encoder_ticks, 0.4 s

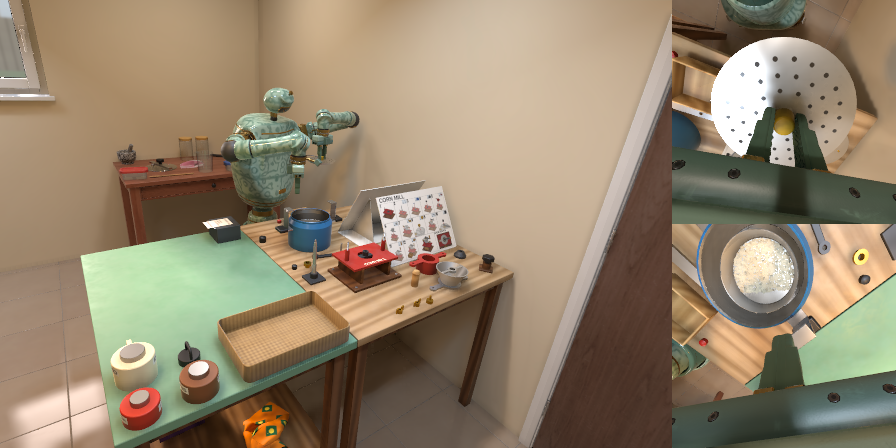R joints 108 53 -85 86 -131 128 -53, 539 -340 267, -1 0 -100, 65 -76 -1, 0. L joints 121 37 -84 130 154 -114 121, 331 119 302, 0 0 -100, 20 98 0, 21. Torso joints 281. Base. Camera 1524 -1553 782, -50 78 -39, 83 56 6
3280,2647,1081,3025,553,3509,1450,0,3428,2472,1098,3528,3795,746,3423,21,281,0,0,2048

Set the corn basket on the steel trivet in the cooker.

3279,2649,1082,3027,553,3509,1450,0,3430,2471,1098,3528,3797,746,3424,0,281,13,-25,1912
